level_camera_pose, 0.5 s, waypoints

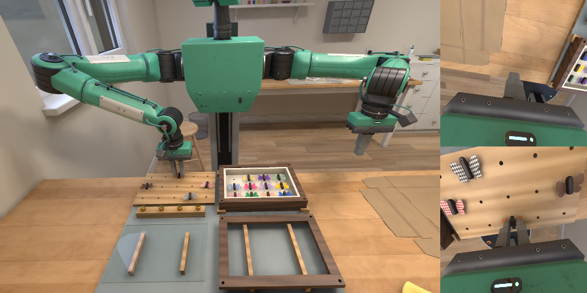R -165 481 591, 0 100 0, -100 0 0, 14. L 417 364 535, 0 100 -1, -100 0 -1, 0. Base. Camera 528, -2 53 85, 100 3 0
R459620398500600500400500500014 L604591384500600499400500499000 B500500500

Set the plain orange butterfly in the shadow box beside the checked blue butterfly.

R459620398500600501400500500007 L604591384500600500400500499000
